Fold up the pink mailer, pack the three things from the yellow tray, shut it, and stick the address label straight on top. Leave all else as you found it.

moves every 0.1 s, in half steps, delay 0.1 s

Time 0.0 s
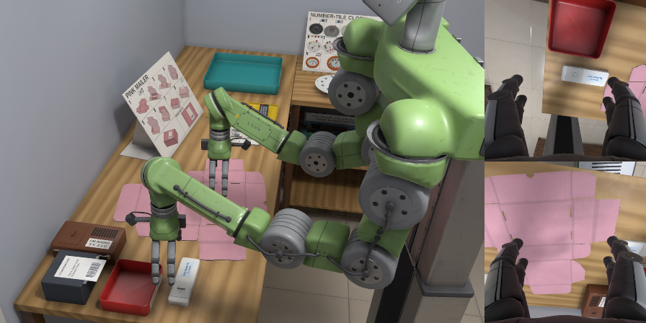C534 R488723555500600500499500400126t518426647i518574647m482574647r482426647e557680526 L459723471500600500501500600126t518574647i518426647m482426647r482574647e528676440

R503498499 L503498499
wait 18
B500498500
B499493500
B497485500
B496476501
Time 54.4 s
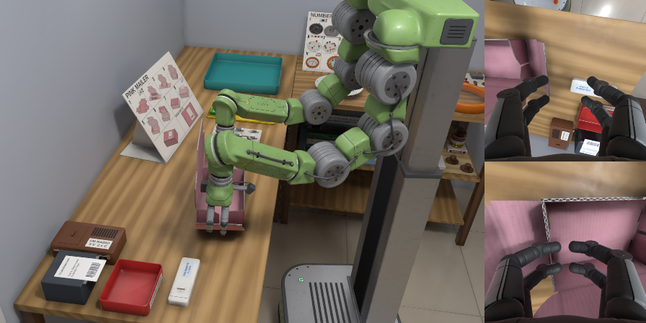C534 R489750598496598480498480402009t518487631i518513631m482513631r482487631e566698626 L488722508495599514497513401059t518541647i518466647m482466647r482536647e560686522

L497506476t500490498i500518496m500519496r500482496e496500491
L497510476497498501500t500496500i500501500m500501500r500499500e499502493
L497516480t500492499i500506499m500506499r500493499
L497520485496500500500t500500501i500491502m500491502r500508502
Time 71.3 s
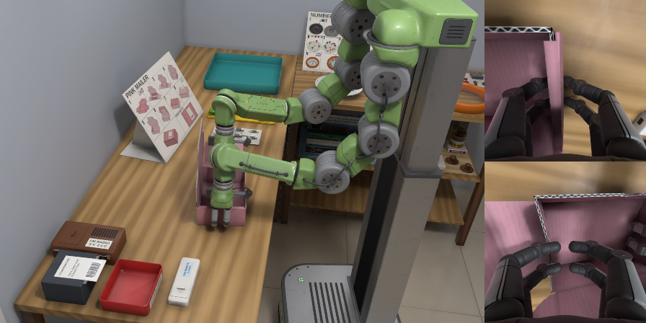C534 R489750598497598480498480402010t519487630i518513631m482513631r482487631e566697626 L489761547495600500498500400011t519505643i518478644m482479644r482505644e568701536

Lt500510502i500496502m500496502r500511502
Rr500492504 Li500500502m500500502r500505502
Lt500502501m500502501
Li500501501m500504501
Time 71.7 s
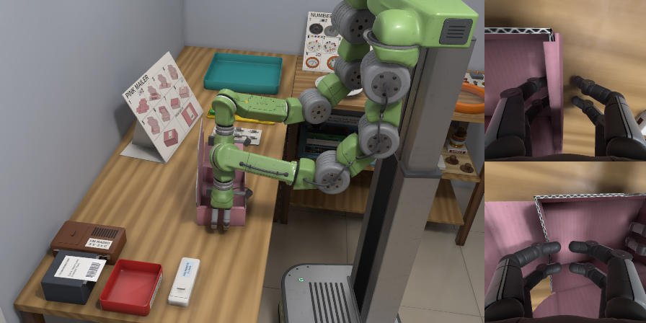C534 R489750598497598480499480402010t519487630i518513631m482513631r482486631e566697626 L489761547495600500498500400031t519519646i518473646m482473647r482519646e568701536

Lm500504500
Rr500493504 Lm500505500
Li500501500m500504500
Rr500494504
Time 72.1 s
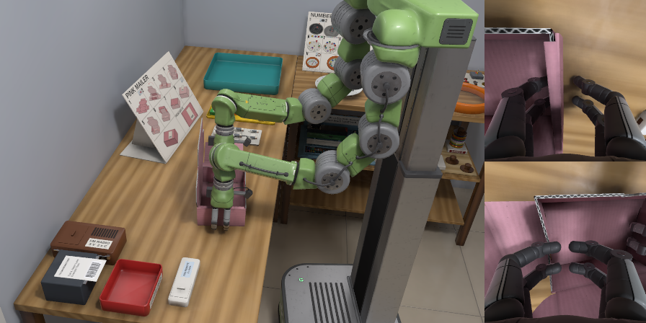C534 R489750598497598480499480402009t518487630i518513631m482513631r482486631e566697626 L489761547495600500498500400031t519520646i518473647m482478647r482520647e568701536

hold
L500500500
L499480502500500504500
L500456504500500509500
Rr500495504 L502452505500500518500i500501500
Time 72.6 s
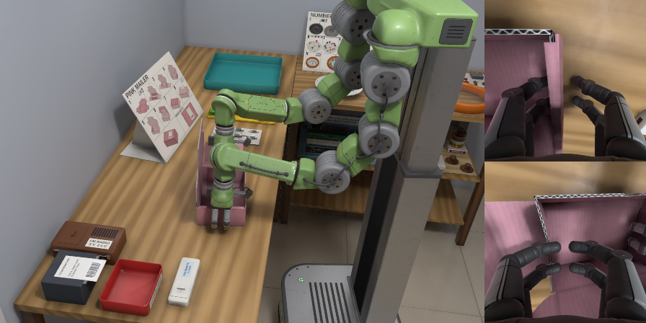C534 R489750598497598480498480402009t518487630i518513631m482513631r482486631e566697626 L489760547494600500498500400030t519520646i518474647m482479647r482520647e569701535

L504468505499500527500i500502500
L506484501500500534500i500503500
L506490501501500537500i500504500
L506492501501500537500i500505500
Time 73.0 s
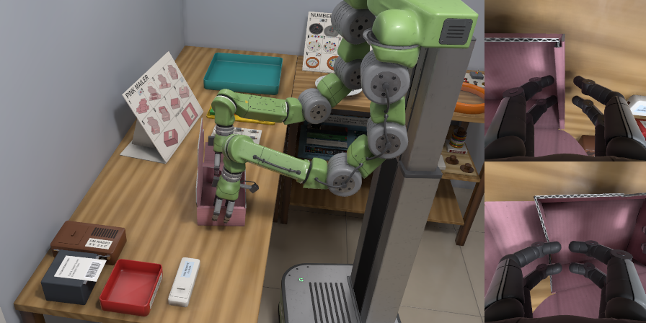C534 R489750598497598480498480402009t518487630i518513631m482513631r482487630e566697626 L489752548477597500498500400029t519520646i518475647m482479647r482520647e578703534

Rt500496504r500494505 L506494501501500537500
L507494499501500537500
L506494501500500538500
L504494500500500538500
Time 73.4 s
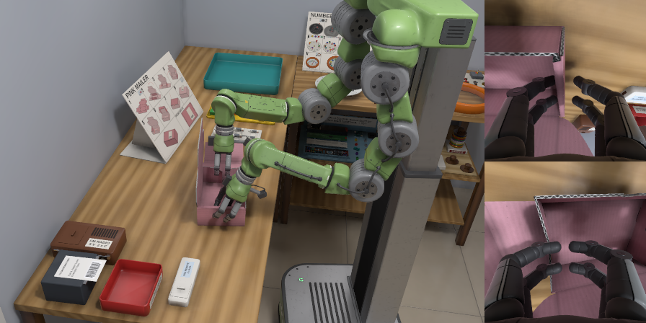C534 R489750598497598480499480402009t518487631i518513631m482513631r482487631e566697626 L490751548453588501498500400024t519520646i518480647m482480647r482520647e594705531

L504496500501500537500
Rt500495503 L504494500501500537500
Rr500494504 L504494500500500538500
L504494500500500538500
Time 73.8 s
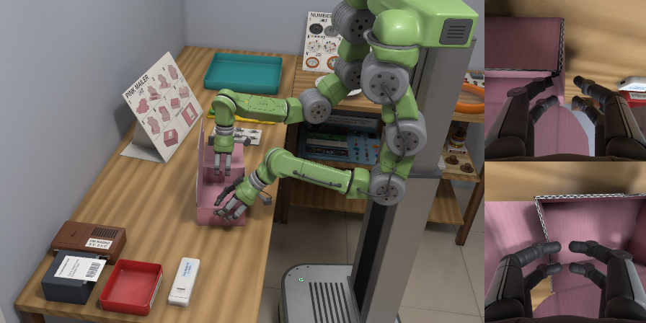C534 R489750598497598480499480402009t518487631i518513631m482513631r482487631e566697626 L491749548432573502498500400024t519520646i518480647m482480647r482520647e607704528

L504496500501500537500
L501496503500500525500
L501500503
hold
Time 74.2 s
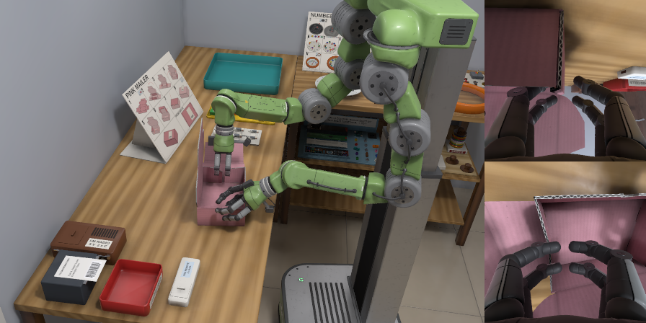C534 R489750598497598480499480402010t518487631i518513631m482513631r482487631e566697626 L491747548417556502498501400024t519520646i518480647m482480647r482520647e616703524

L499500502499500502500
hold
Rr500494503
L498500499t500499501i500502500m500503500r500498500
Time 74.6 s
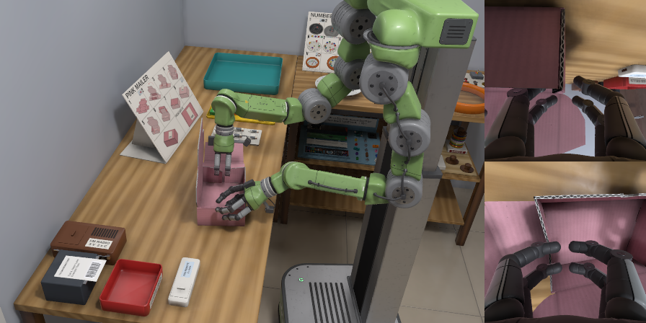C534 R489750598497598480499480402010t518487631i518513631m482513631r482487631e566697626 L491747548416554502498500400024t519520646i518480647m482480647r482520647e616703524

Rt500496502 Lt500496501i500505500m500506500r500495500
Rr500495503 L499500497t500495500i500505500r500495500
Lt500494500i500501500m500506500r500495500
Rt500497503 Lt500494500m500506500r500495500
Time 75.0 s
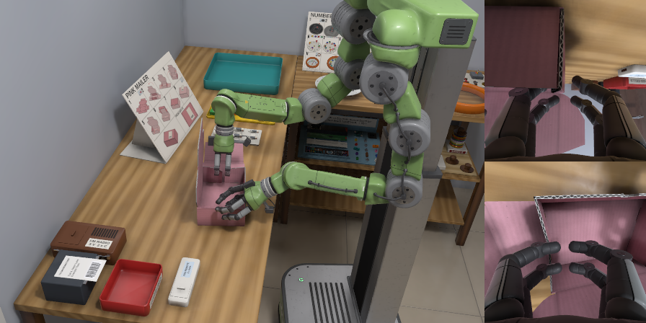C534 R489750598497598480499480402010t518487630i518513631m482513631r482487630e566697626 L491747548416554502498500400019t519517647i518482647m482484647r482516647e616703524

Lt500495500m500506500r500495500
Lt500494500m500506500r500495500
Lt500494500m500506500r500494500
Lt500494500m500506500r500494500
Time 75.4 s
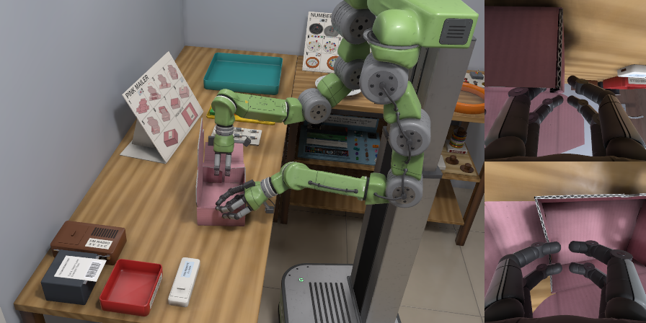C534 R489750598497598480499480402010t518487630i518513631m482513631r482487630e566697626 L491747547416554502498500400013t519510647i518480647m482490647r482511647e617703524

Rr500495504 Lt500498499i500504499m500503499r500498499
Lt500493496i500515495m500513493r500488494
Lt499485490i500528487m500525484r500476485
Rr500494504 Lt499477484i500539477m500535474r500465475
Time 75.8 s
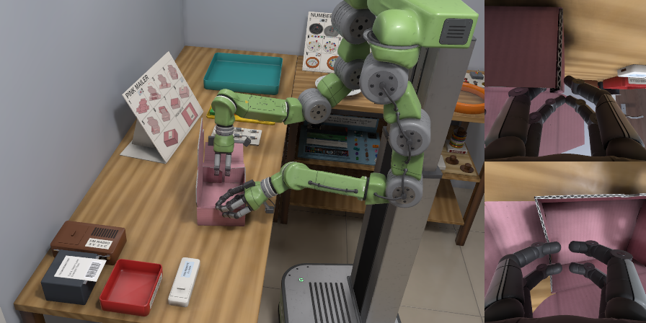C534 R489750598497598480499480402009t518487630i518513631m482513631r482487630e566697626 L491747547416554502498500400007t519504646i518481647m482495647r482507646e617703524

Lt500478486r500466476
Lm500534476
Rr500494505 Li500537479m500533476
L500500500
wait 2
Rt501496504 L501504498
L499508497
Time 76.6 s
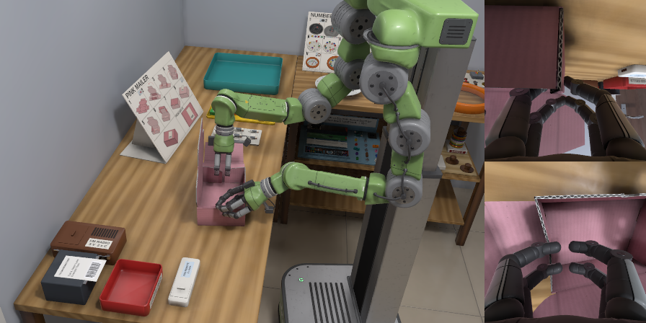C534 R489750598497598480499480402010t518487630i518513631m482513631r482488631e566697626 L491747547416554502498500400003t519502644i518483646m482496645r482506645e616703524

L499514497
Rr500493504 L500518496
L500524496
L500530496
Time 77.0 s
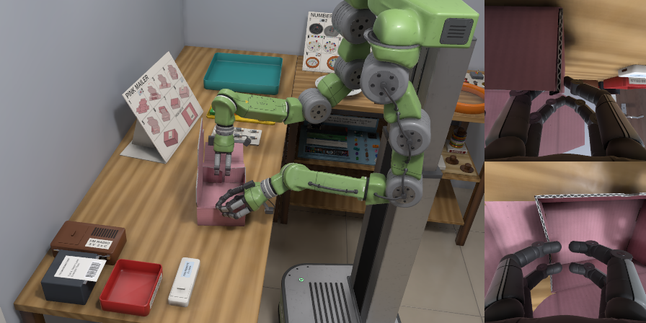C534 R489750598497598480499480402009t519488631i518513631m482513631r482487631e566697626 L491747547415553502498500400003t518502644i518483646m482496645r482506645e616703524

Rt500495503r500494503 L501534494
Rr500495503 L499536493
L499538493
L501540494
